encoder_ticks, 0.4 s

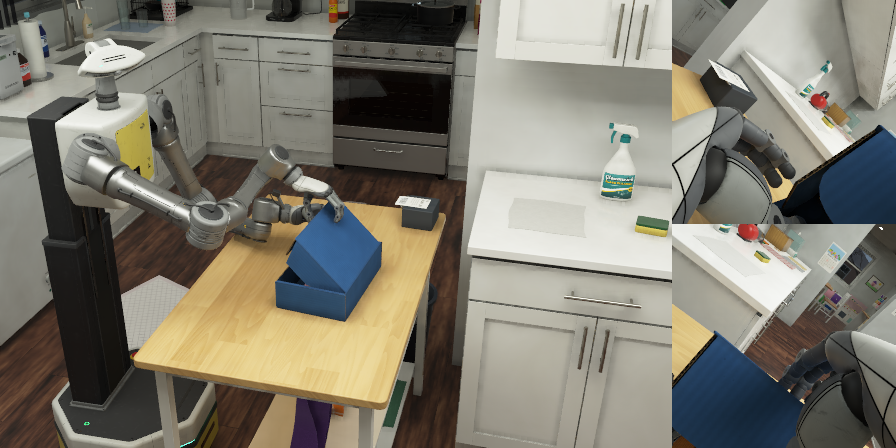R joints 67 23 -67 99 22 -91 83, 699 46 203, 20 -1 -98, 98 -2 20, 65, tips 12 10 134, 25 91 136, 6 91 135, -12 92 131. L joints 11 14 -28 96 -50 -40 152, 699 145 130, 83 -54 -16, -55 -84 0, 35, tips 14 -25 134, 25 -76 135, 7 -77 135, -12 -77 131. Torso joints 743. Base. Camera 1169 -2017 1245, -18 87 -45, 98 21 0
2807,2306,1287,3180,2293,1010,2998,65,12,10,134,25,91,136,6,91,135,-12,92,131,2175,2203,1727,3139,1474,1597,3776,35,14,-25,134,25,-76,135,7,-77,135,-12,-77,131,743,0,0,2048

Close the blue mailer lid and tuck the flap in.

2806,2306,1286,3176,2292,1014,2998,50,12,13,135,25,88,136,6,91,135,-12,92,131,2116,2235,1708,3233,1486,1575,3745,35,14,-25,133,25,-76,135,7,-77,135,-12,-77,131,744,0,0,2048
